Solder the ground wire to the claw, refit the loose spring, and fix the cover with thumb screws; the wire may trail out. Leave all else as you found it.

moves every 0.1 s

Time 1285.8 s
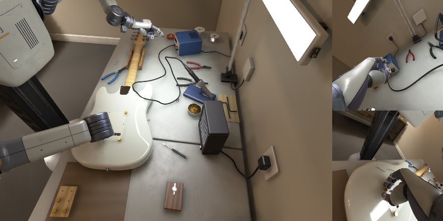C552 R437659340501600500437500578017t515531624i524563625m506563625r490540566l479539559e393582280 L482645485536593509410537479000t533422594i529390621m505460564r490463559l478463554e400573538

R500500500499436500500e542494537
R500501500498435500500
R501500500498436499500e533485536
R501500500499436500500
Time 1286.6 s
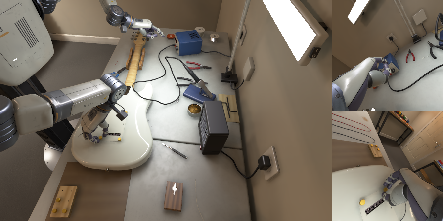C552 R437659341500600500420500440017t515531624i524563625m506563625r490540566l479539559e413576301 L482645485536593509410537479000t533422594i529390621m505460564r490463559l478463554e400573538

hold
R500500499500500500500
R500500500
R500500500t500502500i500498500m500497500
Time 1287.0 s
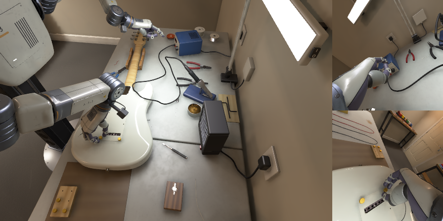C552 R437659341500600500421500438017t515531624i524563625m506563625r490540566l479539559e413575301 L482645485536593509410537479000t533422594i529390621m505460564r490463559l478463554e400573538

Rt500504500i500495500m500495500
R500501500500502500500t500504500i500495500m500495500
Rt500504500i500495500m500494500
R500501500500503500500t500504500i500495500m500494500
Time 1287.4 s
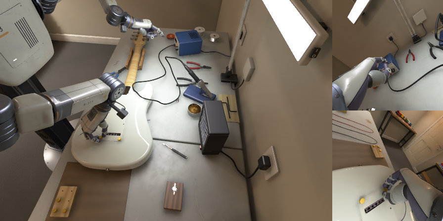C552 R437659341500600500420500440008t515535624i524558625m506557626r490540566l479539559e413576301 L482645485536593509410537479000t533422594i529390621m505460564r490463559l478463554e400573538

R500500499500503500500t500499500i500495500m500497500
R501501499500504500500i500494500m500500499
R501501500500518500500t501505499i499498499m500496498
R501501500500539500500t501510497i499497498m500494497r500500498l500500498e493507490
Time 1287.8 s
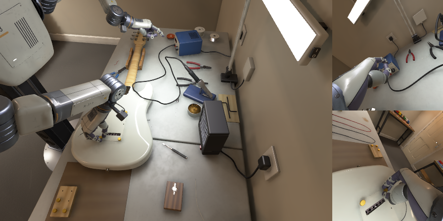C552 R437659341500600500416500446005t515535624i524553626m506556626r490540566l479539559e413577300 L482645485536593509410537479000t533422594i529390621m505460564r490463559l478463554e400573538

R500500500500557500500t501514496i498495497m499491497r500500497
R500500499500563500500t501511497m499492497l501500497e481508474
R500499499500564500500t501510497i499495498r500500497
R500499499501564500500t501508498i499496499m500493497r500500497l501500498e469506466
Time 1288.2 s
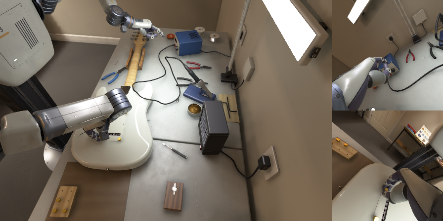C552 R437659340500600499402500519003t515537624i524554625m506556626r490540562l479539556e406580292 L482645485536593509410537479000t533422594i529390621m505460564r490463559l478463554e400573538

R500499499501564500500t501509497i499496498r500500497l500500498
R500500499500563500500t501510497i498495498m500492496r500500497l500500498e460499464
R500500499500564500500t501511496i498494497l500500498
R500499499500563499500m499491495r500501497l500501498e454493468
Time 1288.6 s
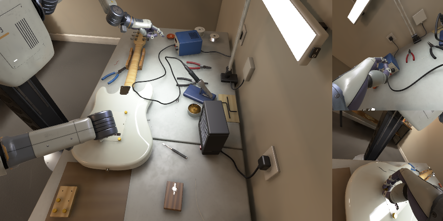C552 R437659340500600499447500585003t515537624i524554625m507556626r491540559l479540554e392581280 L482645485536593509410537479000t533422594i529390621m505460564r490463559l478463554e400574538

R500499499500564499500m499492496l500501498
R500499500500563499500m499491496e457483477
R500499500501553499500t500510497r499501499l500501499
R501499500501539499500e481479492
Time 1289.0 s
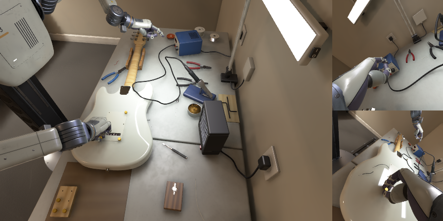C552 R436659340499600500523501597002t515538624i524554625m506556626r490541557l479541552e377576271 L482645485536593509410537479000t533422594i529390621m505460564r490463559l478463554e400573538

R501499500500529499500
R501499500499526499500i499494498r500502499
R501499500499525499500
R500499500500524499500e498488501
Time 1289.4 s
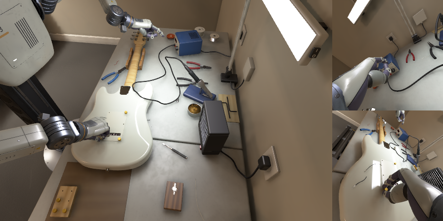C552 R436659340500600500556500583002t515537624i524554625m506555626r490543556l478541551e375568271 L482645485536593509410537479000t533422594i529390621m505460564r490463559l478463554e400573538

R500499501500524500500e488510493
R500500501500524500500e481529488
R500499500500525500500t499508497i499498499m500494497
R500499500500526500500
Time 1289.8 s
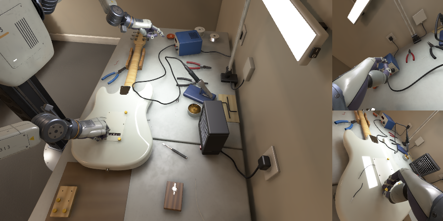C552 R436659341500600500579500562002t515537624i524554625m506555626r490543556l478541551e370574269 L482645484536593509410537479000t533422594i529390621m505460564r490463559l478463554e400573538

R500500500500532500500
R500500500500542500500t500507498
R500500500500551500500
R501499500500558499500t500509498i499496499m499493497e532528515
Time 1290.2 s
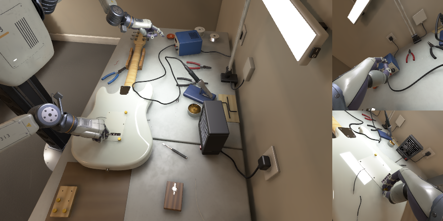C552 R436659341500600500599500517003t515537624i524554625m507555626r490543556l478541551e370585269 L482645485536593509410537479000t533422594i529390621m505460564r490463559l478463554e400573538

R501500500500561500500t500510496m499492496
R501500500500564500500t500511496i498495498
R501500500499564500500t500512496e553528537
R501500500499565501500e552522541
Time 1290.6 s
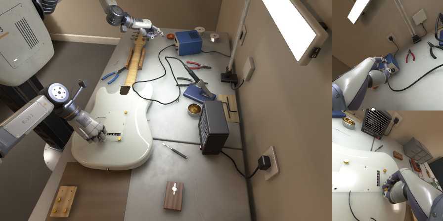C552 R436659341501600501581500442002t514537624i524553625m506555625r490543556l478541551e387596278 L482645485536593509410537479000t533422594i529390621m505460564r490463559l478463554e400573538

R501500500499565501500e550506541
R501500500500564501500i499497499e546486538
R500499499499557501500e538476532
R500499499499537501500
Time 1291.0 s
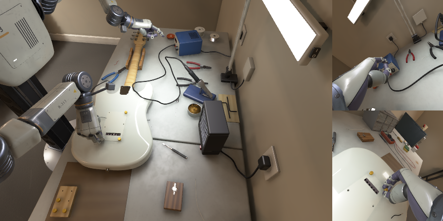C552 R437659341501600501514500401002t514537624i523554625m506555625r490543556l478541551e404595292 L482645485536593509410537479000t533422594i529390621m505460564r490463559l478463554e400573538

R500499499
Rt501511496
Rt501508497i500498499m500493497
Rm500494497
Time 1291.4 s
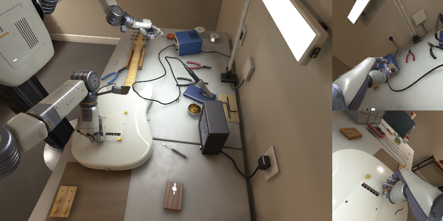C552 R437659341501600500500500400003t514536624i524554625m506555625r490543556l478541551e406593294 L482645485536593509410537479000t533422594i529390621m505460564r490463559l478463554e400573538

Rt500504499i500499500m500497499e502493501
R500499500500499500500t499500500i500501500m500501500
R500499500500498500500t500498500i500503500m500503500e503488501
R500499500500496500500t500496500i500505500m500505500e503486501
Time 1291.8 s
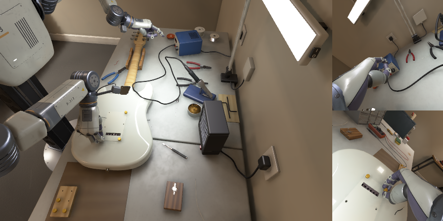C552 R437659341501600500501500400006t514535624i524555625m506557626r490543556l478541551e406591294 L482645485536593509410537479000t533422594i529390621m505460564r490463559l478463554e400573538

R500499500500481500500t500495500i500508500m500507500r500499502l500499502e503471500
R500500500500460500500t501496500i500506500r500498506l500499503e495466491
R499500500500444500500t501499500m500503500r500499505
R498500499500438500500l501499505
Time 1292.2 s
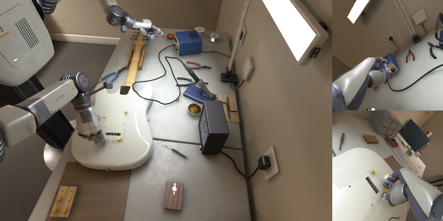C552 R437659341501600500542500409018t515530624i524562625m506563626r490541561l478540554e405580291 L482645485536593509410537479000t533422594i529390621m505460564r490463559l478463554e400573538

R499500499500436500500r500500502
R499500499500435500500r500500502l500499504
R499499500500436500500r500500502e444490460
R499499500500437500500r500500502
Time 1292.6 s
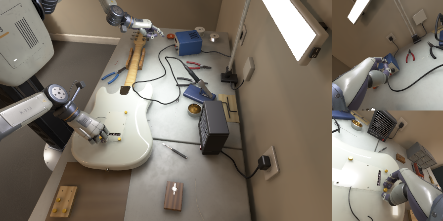C552 R436659341500600500595500469017t515531624i524563625m506563626r490541563l478539559e389574278 L482645485536593509410537479000t533422594i529390621m505460564r490463559l478463554e400573538

R500499499500437499500e454479476
R500500499501437500500r500499502
R501499499501448500500
R502499499501465499500
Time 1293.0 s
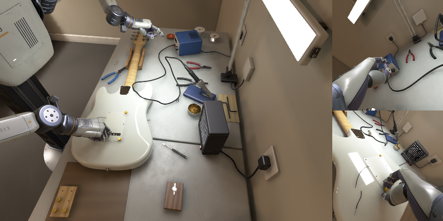C552 R436659341500600499589501546017t515531624i524563625m506563626r490541565l478539559e377563273 L482645485536593509410537479000t533422594i529390621m505460564r490463559l478463554e400573538

R502499499501479499500
R501500499500485500500e506486507
R501500499500485501500e504493504
R500501500500485501500e501499501
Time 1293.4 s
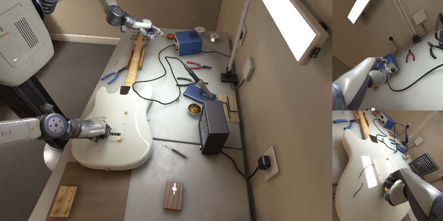C552 R436659341500600499575500566017t515531624i524563625m506563626r490540566l478539559e380557275 L482645485536593509410537479000t533422594i529390621m505460564r490463559l478463554e400573538

R501499499500485500500e501499501
R501500500500485499500e501501500
R501500500500482499500
R500501501500477500500
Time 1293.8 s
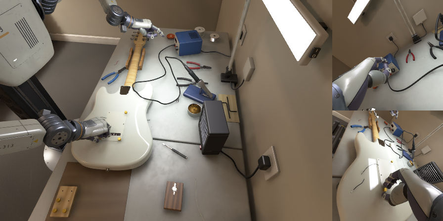C552 R437659340501600499561500579017t515531624i524563625m506563626r490540566l478539559e380558275 L482645485536593509410537479000t533422594i529390621m505460564r490463559l478463554e400573538

R500500500500473501500e483551482
R499499499500471500500
R500500499500468500500e498541495
R500500500500458500500
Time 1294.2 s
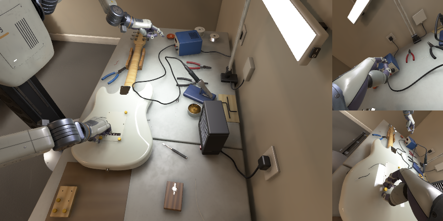C552 R436659340500600499529501596017t515531624i524563625m506563626r490540566l478539559e376575271 L482645484536593509410537479000t533422594i529390621m505460564r490463559l478463554e400573538

R501501500500447500500e528522513
R501500500500439500500
R501500501500436500500e546506528
R501500501500436500500
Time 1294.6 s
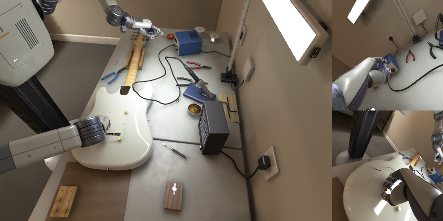C552 R437659340501600500458500591017t515531624i524563625m506563626r490540566l478539559e388582277 L482645485536593509410537479000t533422594i529390621m505460564r490463559l478463554e400573538

R501500501500436500500e545499535
R501500500499436500500
R501500500498436500500e538494537
R500500500498436499500e533488535
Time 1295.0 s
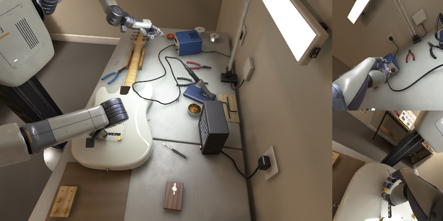C552 R437659341500600501405500531017t515531624i524563625m506563626r490540566l478539559e403582289 L482645485536593509410537479000t533422594i529390621m505460564r490463559l478463554e400574538

R500500499498436499500e527484532
R500500499499435499500
R500501500499440500500e515487521
R500500500499459500500
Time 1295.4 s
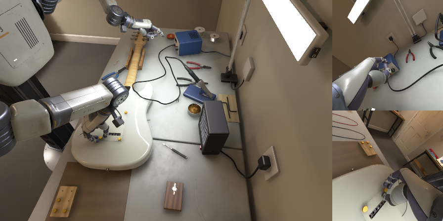C552 R437659341501600501412501453017t515531624i524563625m506563626r490540566l478539559e412577299 L482645485536593509410537479000t533422594i529390621m505460564r490463559l478463554e400573538

R501499500499480500500
hold
hold
hold
